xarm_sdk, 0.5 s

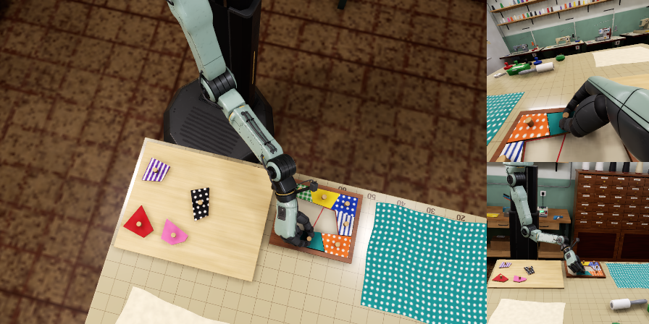R 444 592 34, 3 70 -71, 100 -4 0, 0, tips 20 42 149, 21 71 150, 8 52 84, -13 49 74. Camera 655 457 1411, -24 -11 -96, -45 90 1
arm.set_servo_cartesian([444.1, 592.0, 34.0, 180.0, -44.6, 87.7])
arm.set_gripper_position(0)
arm.move_thumb(20.5, 42.4, 148.8)
arm.move_index(21.3, 70.5, 150.3)
arm.move_middle(8.5, 52.4, 83.7)
arm.move_ring(-13.4, 49.3, 74.5)

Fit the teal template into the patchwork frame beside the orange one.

arm.set_servo_cartesian([445.9, 597.2, 31.9, 180.0, -44.6, 87.7])
arm.set_gripper_position(3)
arm.move_thumb(20.3, 42.6, 148.8)
arm.move_index(21.4, 70.2, 150.2)
arm.move_middle(8.4, 52.3, 84.4)
arm.move_ring(-13.4, 48.6, 74.8)
